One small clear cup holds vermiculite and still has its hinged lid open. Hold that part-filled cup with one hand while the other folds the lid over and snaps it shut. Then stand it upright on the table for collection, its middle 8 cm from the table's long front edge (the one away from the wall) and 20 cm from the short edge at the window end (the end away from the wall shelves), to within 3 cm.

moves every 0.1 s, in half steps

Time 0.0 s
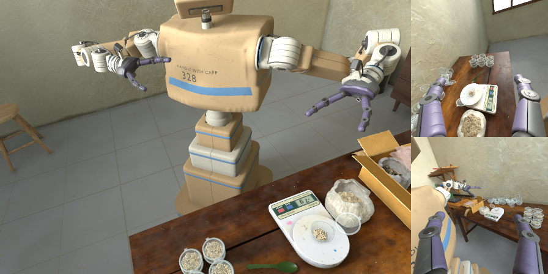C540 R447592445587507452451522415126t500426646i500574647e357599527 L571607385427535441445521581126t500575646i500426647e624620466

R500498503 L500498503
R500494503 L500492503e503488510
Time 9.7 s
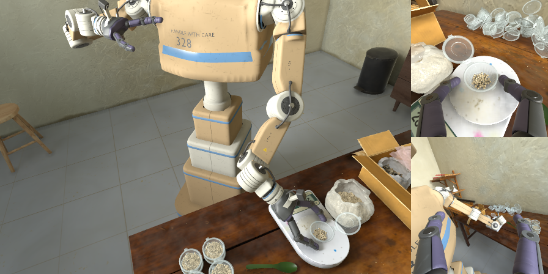C540 R447559445587507452451522415126t500426646i500574647e359578524 L557670342571555456447500415073t500545646i500455646e547615415

hold
L503496500t500495500i500505500
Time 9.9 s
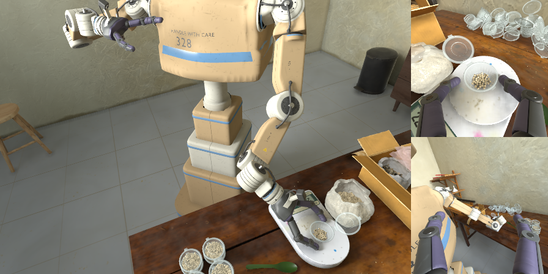C540 R447559445587507452452522415126t500426646i500574647e359578524 L557670342571555456447500415073t500545646i500455646e547615414

L504496498501498498500
Lt500495500i500505500
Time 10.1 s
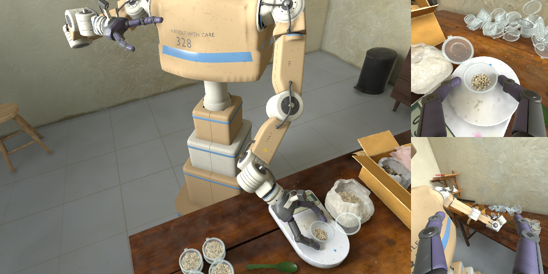C540 R447559445587507452451522415126t500426646i500574647e359578524 L557670341572554456448500415067t500541646i500458646e546615414

L503496502500500500500t500495500i500505500
Lt500495500i500505500
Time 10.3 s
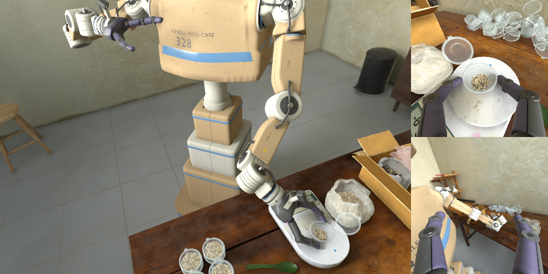C540 R447559445587507452452522415126t500426646i500574647e359578524 L557670341572554456448500415062t500539646i500461646e546615414

Lt500495500i500505500
Lt500495500i500505500
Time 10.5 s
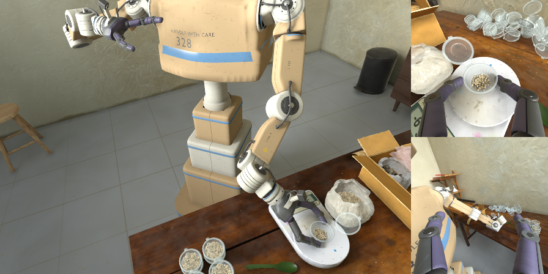C540 R447559445587507452452522415126t500426646i500574647e359578524 L557670341572554456448500415056t500536646i500464647e546615414

Lt500495500i500505500
Lt500495500i500505500
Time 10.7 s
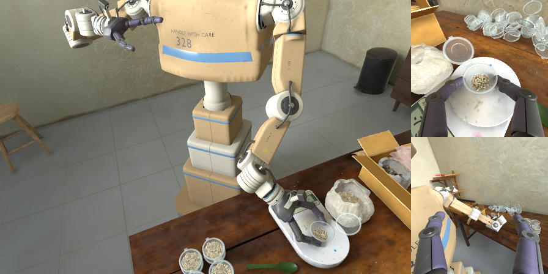C540 R447559445587507452452522415126t500426646i500574647e359578524 L557670341572554456448500415050t500532646i500466647e546615414

Lt500495500i500505500
Lt500495500i500505500
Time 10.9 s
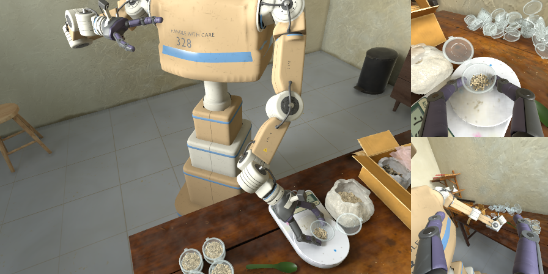C540 R447559445587507452452522415126t500426646i500574647e359578524 L557670341572554456448500415045t500530646i500468647e546615414

Lt500499500i500502500
Lt500496499i500508499
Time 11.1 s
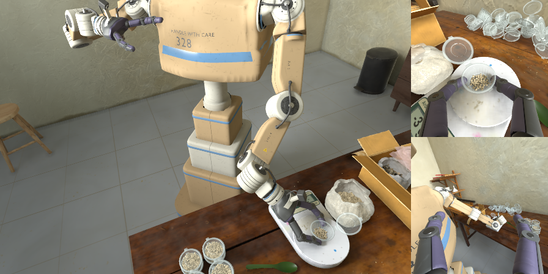C540 R447559445587507452452522415126t500426646i500574647e359578524 L557670341572554456448500415044t500529646i500469647e546615414

Lt500492498i500513497
Lt500491497i500515496
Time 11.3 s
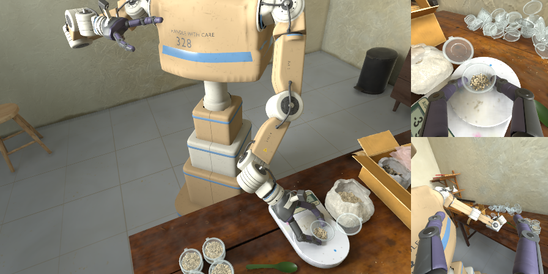C540 R447559445587507452452522415126t500426646i500574647e359578524 L557670341572554456448500415042t500529646i500470647e546615414

Lt500489497i500515496
Rt500505500i500494500 L500494500
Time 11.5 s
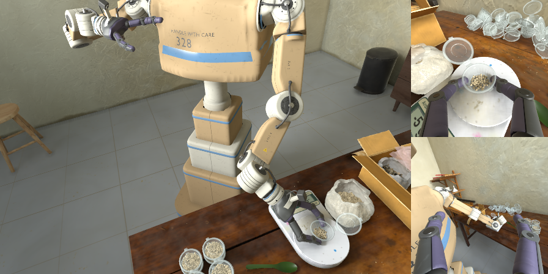C540 R447559445587507452452522415126t500426646i500574647e359578524 L557670341572554456448500415041t500528646i500471646e546615414

Rt500512500i500488500 L498478496500506500500
Rt500512500i500489500 L494460488500514500500
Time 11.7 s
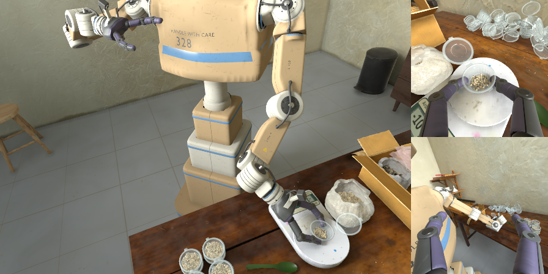C540 R447559445587507452452522415120t500431646i500567647e359578524 L557668341571554455446500416040t500528646i500471646e547614414

Rt500510499i500490499 L488452479500522500500
Rt500507500i500489500 L485452474498530499500
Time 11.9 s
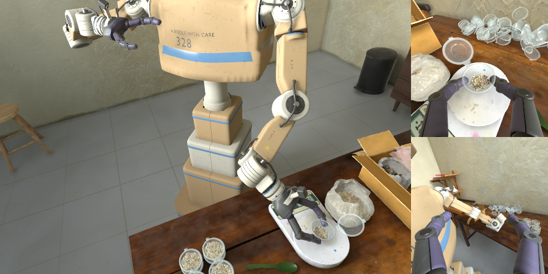C540 R447559445587507452452522415105t500439646i500561647e359578524 L555663338567554450440500420040t500527646i500471646e551613412

Rt500505500i500489500 L477458473498536499500
Rt500505500i500488500 L473462475498538499500
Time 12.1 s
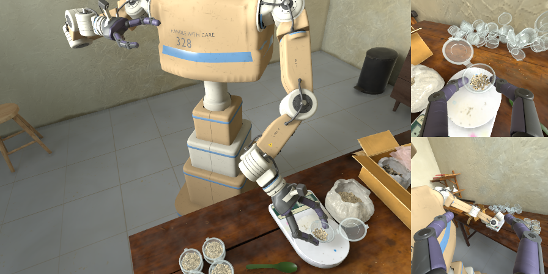C540 R447559445587507452452522415095t500443646i500554647e359578524 L553659335560554441429501429040t500527646i500471646e557612410

Rt500506500i500489500 L471468479499536502500
R502498501t500507500i500489500 L470472480499538502500
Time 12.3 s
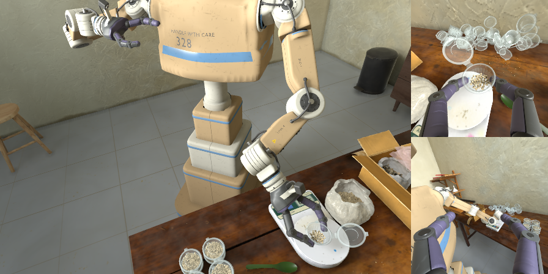C540 R447559445587507452452522415084t500446646i500547647e359578524 L549656332551554433420500439040t500527646i500471646e562612410

R502504497505500496500t500508500i500488500 L468478486498538499500
R503512492510498493500t500508500i500489500 L463478490498540499500
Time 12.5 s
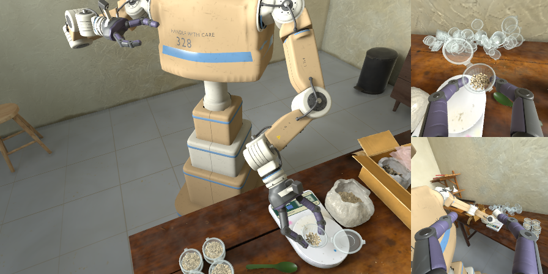C540 R447560445587507452452524416073t500451646i500541647e359578524 L545654330541554426413501451040t500527646i500471646e566613412

R503520485514498491500t500508500i500495500 L460480493499540502500e543508519
R504528481518498489500t500508500i500496500 L460482498499538502500
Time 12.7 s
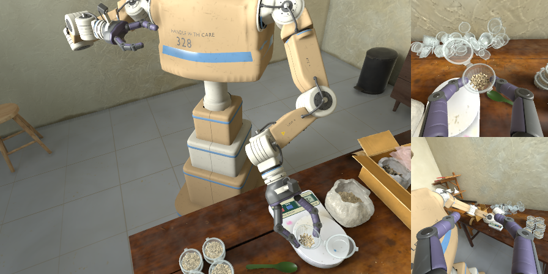C540 R447561444588506453453528416064t500455646i500536647e360580522 L542652329533554422408501461040t500527646i500471646e571613414

R503534475522498487500t500508500 L458484504497538500500
R503538472526498485500t500502500i500494499 L455486507497540500500
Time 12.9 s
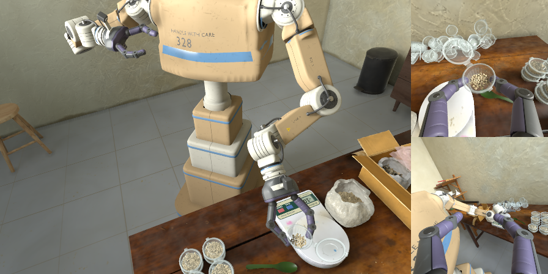C540 R448566440589505454456539419057t500461646i500534647e361583520 L535650329519553417402501478040t500527646i500471646e575614416

R504540471525498486500t500509498i500484496 L457486511499540502500
R504542471527496487500t500503500i500497500 L455488517499538502500
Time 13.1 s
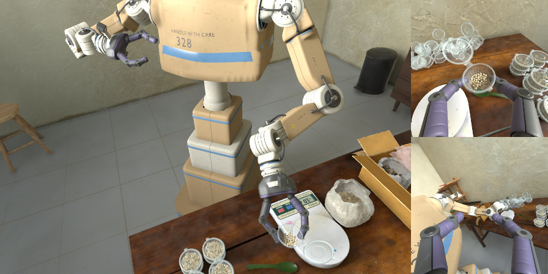C540 R448571437590504456460549423049t500463646i500529646e362586517 L530649330506553415400500493040t500527646i500471646e578616420

R505546469527496487500t500510499i500492499 L453490520500538500500
R504548468527496487500t500500501i500509502 L453490523500540500500e526502519
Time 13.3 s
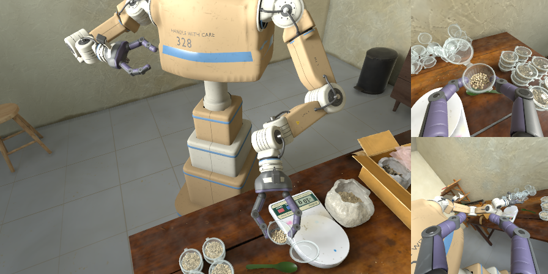C540 R449576433591504458464559428042t500467646i500526646e364589514 L524648332494553415400501507040t500527646i500471646e580617423

R504552468526498489500 L454490528499540502500e528498516
R505554466526498489500 L453490533499538502500e523498512
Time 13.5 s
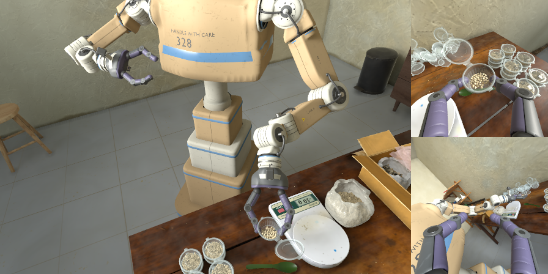C540 R449580431591504460467566432042t500469646i500527646e366592511 L520647334485553416402501518040t500527646i500471646e584617424

R503556465526496489500 L454492536500538500500
R503556465526496489500 L453492540500540500500
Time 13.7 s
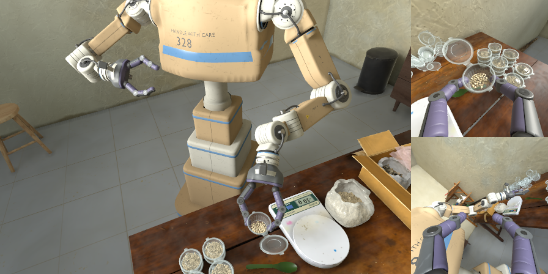C540 R449588426592504462472575440049t500467646i500533647e368595507 L513647338471553420406501535040t500527646i500471646e586616425

R502556467524496491500 L455492544500540503500
R504558468525496493500 L456492550500540503500
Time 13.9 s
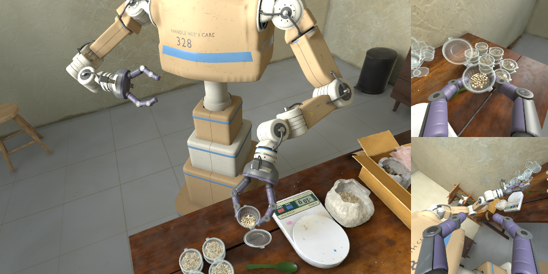C540 R450595422593503464477581447050t500467646i500533647e370597503 L508646343459552425413501549040t500527646i500471646e588616426

R504556468525496493500 L459492552500538500500
R502556467523498492500 L461492553500540500500e517480487
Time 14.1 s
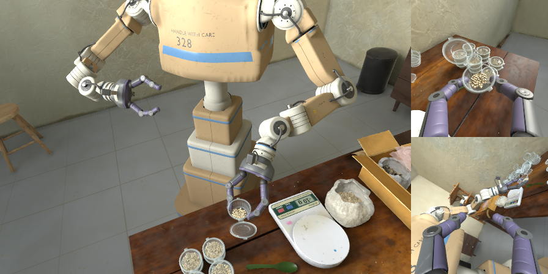C540 R450599419594504466479585452050t500467646i500533647e372598499 L504645347451552430418500558040t500527646i500471646e590615426

R501558468522498494500 L461492556502540501500e518478486
R501556468524496495500 L463490560502540501500e515480486
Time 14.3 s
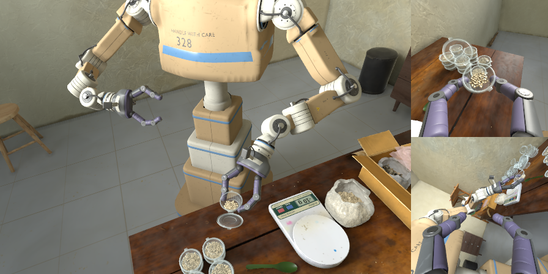C540 R450607414594504467483591461050t500467646i500533647e375599495 L499645355439552440430500571040t500527646i500471646e592612425

R501558468524496495500 L465490564499540502500e511484488
R503558470522496494500 L470492565499540502500
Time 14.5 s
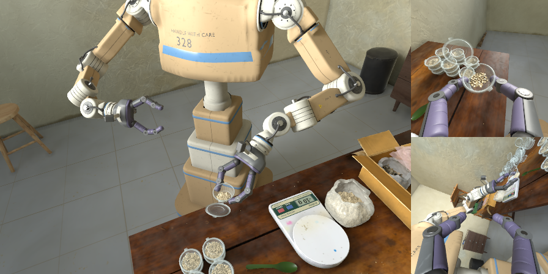C540 R450614411595504470486594469050t500467646i500533647e378599490 L495644362431552450441500581040t500527646i500471646e594611424

R503558470522496494500e528484449 L473492567500538500500
R501558468524498495500e529480444 L475490568500540500500
